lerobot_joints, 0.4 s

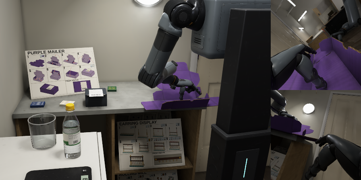R joints -19 27 -42 59 29 66 14, 326 -249 795, 73 43 -53, 62 -10 78, 96, tips 17 -13 122, 29 106 123, 6 107 125, -18 107 121. L joints 11 20 -39 91 76 -51 -72, 438 -52 891, 8 -40 -91, -1 91 -41, 69, tips 18 11 122, 29 -105 124, 6 -44 75, -13 -40 67. Torso joints 847. Base. Camera -965 691 1457, 91 -26 -33, -27 -96 2
{"right_j1.pos": -19.3, "right_j2.pos": 27.2, "right_j3.pos": -41.9, "right_j4.pos": 58.9, "right_j5.pos": 29.2, "right_j6.pos": 66.1, "right_j7.pos": 13.8, "right_grip.pos": 100, "right_thumb_x.pos": 16.7, "right_thumb_y.pos": -12.8, "right_thumb_z.pos": 121.9, "right_index_x.pos": 29.0, "right_index_y.pos": 105.7, "right_index_z.pos": 123.4, "right_middle_x.pos": 5.6, "right_middle_y.pos": 106.9, "right_middle_z.pos": 124.7, "right_ring_x.pos": -18.0, "right_ring_y.pos": 107.1, "right_ring_z.pos": 121.4, "left_j1.pos": 10.8, "left_j2.pos": 19.6, "left_j3.pos": -38.6, "left_j4.pos": 91.2, "left_j5.pos": 76.1, "left_j6.pos": -50.9, "left_j7.pos": -72.3, "left_grip.pos": 72, "left_thumb_x.pos": 18.0, "left_thumb_y.pos": 11.1, "left_thumb_z.pos": 121.5, "left_index_x.pos": 28.9, "left_index_y.pos": -104.7, "left_index_z.pos": 124.0, "left_middle_x.pos": 5.6, "left_middle_y.pos": -43.7, "left_middle_z.pos": 75.2, "left_ring_x.pos": -13.1, "left_ring_y.pos": -40.3, "left_ring_z.pos": 66.8, "t1.pos": 846.6, "forward.pos": 0.0, "left.pos": 0.0, "turn_left.pos": 0.0}

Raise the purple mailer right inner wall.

{"right_j1.pos": -21.3, "right_j2.pos": 38.1, "right_j3.pos": -42.1, "right_j4.pos": 71.8, "right_j5.pos": 24.1, "right_j6.pos": 58.6, "right_j7.pos": 17.7, "right_grip.pos": 100, "right_thumb_x.pos": 16.7, "right_thumb_y.pos": -11.8, "right_thumb_z.pos": 122.9, "right_index_x.pos": 29.0, "right_index_y.pos": 103.9, "right_index_z.pos": 124.6, "right_middle_x.pos": 5.6, "right_middle_y.pos": 105.9, "right_middle_z.pos": 124.7, "right_ring_x.pos": -18.0, "right_ring_y.pos": 105.1, "right_ring_z.pos": 121.4, "left_j1.pos": 11.0, "left_j2.pos": 18.8, "left_j3.pos": -37.9, "left_j4.pos": 88.5, "left_j5.pos": 79.3, "left_j6.pos": -50.9, "left_j7.pos": -76.1, "left_grip.pos": 69, "left_thumb_x.pos": 18.0, "left_thumb_y.pos": 8.5, "left_thumb_z.pos": 122.1, "left_index_x.pos": 28.5, "left_index_y.pos": -105.0, "left_index_z.pos": 123.9, "left_middle_x.pos": 5.6, "left_middle_y.pos": -43.9, "left_middle_z.pos": 75.6, "left_ring_x.pos": -13.1, "left_ring_y.pos": -40.5, "left_ring_z.pos": 66.7, "t1.pos": 846.0, "forward.pos": 0.0, "left.pos": 0.0, "turn_left.pos": 0.0}
